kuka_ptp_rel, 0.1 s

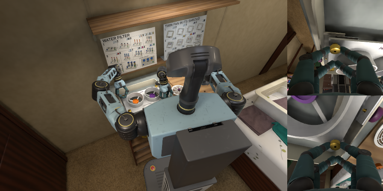R joints 86 22 -94 92 -84 97 -49, 411 -67 72, -24 -15 -96, 50 -86 1, 17, tips 19 -16 130, 19 17 131, -19 7 127, -19 -5 127. L joints 93 30 -111 52 -60 99 -55, 515 252 75, -45 -13 -89, 28 -96 0, 17, tips 19 17 131, 19 -17 131, -19 -6 127, -19 6 127. Torso joints 650. Base. Camera -240 205 828, 69 -10 -72, -20 -98 -6

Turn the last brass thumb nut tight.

R: PTP_REL {A1 -0.35, A2 0.94, A3 0.24, A4 1.27, A5 -0.47, A6 -1.95, A7 11.45}
R: GRIP(2.3)
L: PTP_REL {A1 1.78, A2 2.26, A3 -0.57, A4 6.94, A5 -3.81, A6 -2.96, A7 -6.36}
L: GRIP(2.6)
